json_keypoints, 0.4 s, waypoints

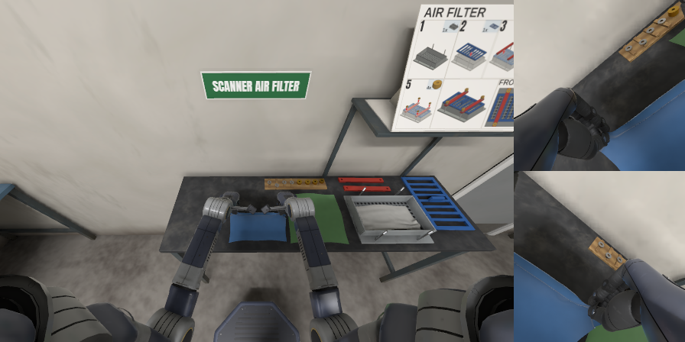R 496 -101 94, -1 3 -100, 100 8 0, 0, tips 15 36 125, 22 48 125, 4 47 125, -12 47 122, -28 49 109. L 495 90 94, 0 -3 -100, -100 7 0, 0, tips 16 -40 124, 21 -52 126, 4 -50 125, -13 -46 122, -28 -49 110. Base. Head 0 49. Camera 111 0 789, 66 0 -75, 0 -100 0
{"right": {"points": [496.3, -105.4, 214.1, 485.6, -102.2, 94.2, 505.5, -100.6, 94.2], "thumb": [15.2, 36.1, 124.9], "index": [21.9, 48.2, 125.0], "middle": [4.1, 46.8, 125.4], "ring": [-12.3, 46.7, 122.0], "little": [-28.0, 48.7, 109.2]}, "left": {"points": [495.2, 94.5, 214.4, 485.0, 91.0, 94.5, 504.9, 89.6, 94.5], "thumb": [15.5, -39.9, 123.6], "index": [21.2, -51.9, 126.1], "middle": [3.9, -49.8, 124.6], "ring": [-12.9, -46.5, 121.9], "little": [-28.1, -48.8, 109.5]}, "base": [0.0, 0.0, 0.000], "head": [0.001, 0.850]}

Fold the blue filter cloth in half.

{"right": {"points": [498.3, -105.5, 222.1, 487.6, -102.2, 102.2, 507.5, -100.6, 102.2], "thumb": [16.7, 53.4, 118.5], "index": [20.1, 38.6, 121.4], "middle": [4.6, 42.6, 123.2], "little": [-27.8, 49.4, 109.2]}, "left": {"points": [497.2, 94.4, 222.4, 486.9, 91.0, 102.5, 507.1, 89.6, 102.5], "thumb": [17.0, -53.4, 118.5], "index": [20.0, -40.8, 121.6], "middle": [4.2, -47.0, 122.9], "ring": [-12.9, -47.3, 121.9], "little": [-28.0, -48.8, 109.5]}, "base": [0.0, 0.6, 0.000], "head": [-0.007, 0.847]}
